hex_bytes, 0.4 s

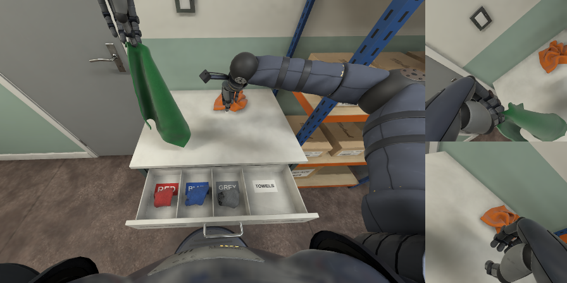R 57 369 479, 0 100 -1, -9 1 100, 24, tips 15 27 124, 21 66 125, 4 67 125, -13 67 121, -28 68 110. L -191 118 411, 0 100 0, 3 0 -100, 0, tips 15 -38 125, 21 -53 126, 3 -53 126, -12 -47 122, -28 -49 109. Base. Head -5 52. Camera 1350, 0 79 62, 100 0 0

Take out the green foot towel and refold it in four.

800800800800800800BF7800800800800800800800800800800800800800800800800800800800800800FFF800800800800800800800800800800800800800800800800800800800800
